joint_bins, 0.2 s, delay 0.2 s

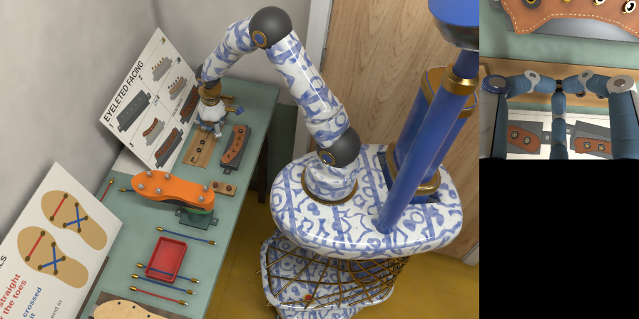R joints 43 34 2 113 -3 33 -83, 384 -280 45, 0 -1 -100, 71 70 0, 10, tips 0 -13 133, 11 6 133, -12 6 133. Torso joints 529. Base. Camera 328 662 1178, -1 -58 -81, -100 7 -3

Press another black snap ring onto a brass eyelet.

135 115 128 149 128 120 121 0 128 128 128 128 128 128 128 128 128 128 128 128 128
